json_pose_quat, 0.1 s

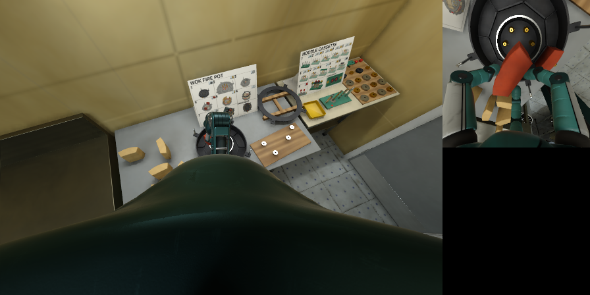R 472 23 206, 0 0 -100, -93 -36 0, 40, tips 0 -40 151, 19 11 149, -20 11 149. Base. Camera 90 -1 912, 41 -1 -91, -2 -100 0
{"arm": {"position": [0.472, 0.023, 0.206], "rotation": [0.002, 0.824, -0.566, -0.001], "gripper": 0.040, "thumb": [0.000, -0.040, 0.151], "index": [0.019, 0.011, 0.149], "middle": [-0.020, 0.011, 0.149]}, "base": [0.000, 0.000, 0.000]}

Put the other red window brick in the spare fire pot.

{"arm": {"position": [0.501, 0.026, 0.191], "rotation": [0.000, 0.824, -0.566, 0.003], "gripper": 0.025, "thumb": [0.000, -0.004, 0.135], "index": [0.015, -0.009, 0.143], "middle": [-0.016, -0.009, 0.143]}, "base": [0.000, 0.000, -0.001]}
